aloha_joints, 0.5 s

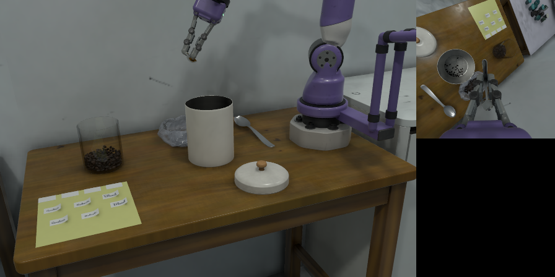R joints 29 -13 114 -34 49 119, 309 -53 245, 53 13 -84, 78 -46 42, 7. Camera 566 821 419, -29 -87 -39, -94 33 -4
[0.514, -0.234, 1.982, -0.600, 0.857, 2.070, 0.09]

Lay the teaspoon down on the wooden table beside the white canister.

[0.110, 0.092, 1.559, -0.338, 1.176, 2.113, 0.00]
